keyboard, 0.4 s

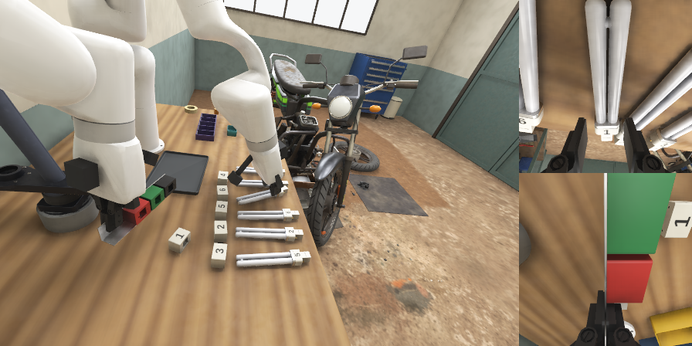R -210 333 293, -5 98 -17, 95 0 -30, 1. L 96 391 528, 33 93 18, -47 -1 88, 39. Camera 442, 9 56 82, 99 -16 0

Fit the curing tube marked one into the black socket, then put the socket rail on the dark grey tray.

R> x1 L> d3 f17 w2
